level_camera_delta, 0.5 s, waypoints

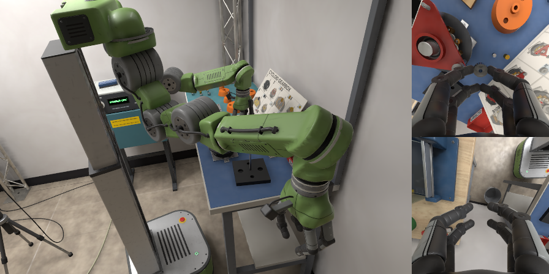R 142 480 315, 0 100 0, -39 0 92, 25, tips 18 -20 146, 18 21 146, -18 21 146, -18 -20 147. L 109 628 1015, -1 100 0, 70 1 72, 20, tips 18 18 146, 18 -18 146, -18 -6 142, -18 6 142. Base. Camera 759, -6 56 83, 99 11 0

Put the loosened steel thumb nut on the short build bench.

R500500500500500500500t500500500i500500500m500500500r500500500 L529585494500571499486t500487495i500518493m500506497r500494497 B500500500
